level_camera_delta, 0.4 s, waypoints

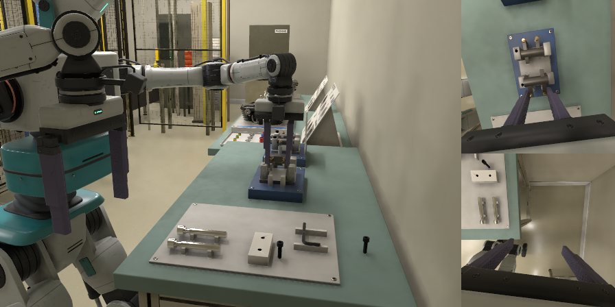R -213 254 575, 0 100 0, -35 0 -94, 128. L 131 324 1057, 0 100 2, 98 1 -20, 45. Base. Camera 1282, 0 28 96, 100 0 0

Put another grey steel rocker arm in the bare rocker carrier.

R500500500 L500510500501501500490
